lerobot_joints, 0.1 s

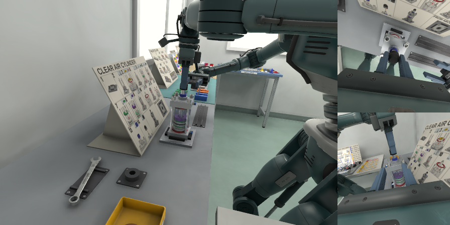R joints 30 63 -52 91 -16 61 -109, 432 -196 967, 12 99 -1, 99 -12 0, 40. L joints 89 2 -88 80 88 -92 -99, 448 -65 989, 1 1 -100, 6 -100 -1, 27. Torso joints 417. Base. Camera 376 608 1143, 16 -92 -37, -98 -20 7
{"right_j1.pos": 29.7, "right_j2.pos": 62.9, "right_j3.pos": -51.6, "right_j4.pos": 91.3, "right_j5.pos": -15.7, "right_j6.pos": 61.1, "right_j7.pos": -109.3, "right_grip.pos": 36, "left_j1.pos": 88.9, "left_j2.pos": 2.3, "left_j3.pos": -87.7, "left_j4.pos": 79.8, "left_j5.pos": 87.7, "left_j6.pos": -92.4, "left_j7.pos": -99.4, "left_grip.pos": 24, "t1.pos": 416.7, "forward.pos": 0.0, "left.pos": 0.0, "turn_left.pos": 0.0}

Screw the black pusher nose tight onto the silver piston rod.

{"right_j1.pos": 29.7, "right_j2.pos": 62.9, "right_j3.pos": -51.6, "right_j4.pos": 91.3, "right_j5.pos": -15.7, "right_j6.pos": 61.1, "right_j7.pos": -109.3, "right_grip.pos": 36, "left_j1.pos": 88.9, "left_j2.pos": 2.4, "left_j3.pos": -87.7, "left_j4.pos": 79.8, "left_j5.pos": 87.7, "left_j6.pos": -92.4, "left_j7.pos": -99.4, "left_grip.pos": 45, "t1.pos": 416.8, "forward.pos": 0.0, "left.pos": 0.0, "turn_left.pos": 0.0}
